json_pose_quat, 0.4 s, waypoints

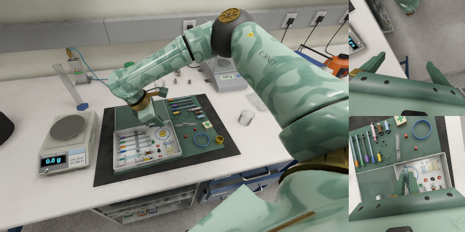R 482 -193 87, -12 -41 -90, -95 30 -1, 12. L 342 382 237, 0 0 -100, -57 82 0, 110. Base. Camera 149 -43 508, 57 -37 -73, -54 -84 0
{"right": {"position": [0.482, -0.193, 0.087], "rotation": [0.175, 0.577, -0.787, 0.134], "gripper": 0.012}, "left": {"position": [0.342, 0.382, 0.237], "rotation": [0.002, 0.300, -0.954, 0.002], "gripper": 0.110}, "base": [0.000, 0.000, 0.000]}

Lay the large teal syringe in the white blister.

{"right": {"position": [0.457, -0.096, 0.081], "rotation": [0.176, 0.581, -0.784, 0.130], "gripper": 0.009}}
